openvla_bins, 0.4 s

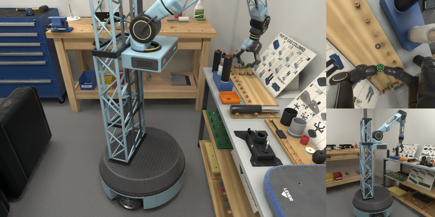R 521 -273 1486, -9 79 60, -81 -41 41, 15, tips 0 -21 158, 30 116 165, 0 17 160, -30 113 166. Base. Camera 1450, 1 -84 -55

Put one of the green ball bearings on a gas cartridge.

83 79 92 129 125 126 19 128 128 128 128 128 128 128 128 128 128 128 128 128 128 128
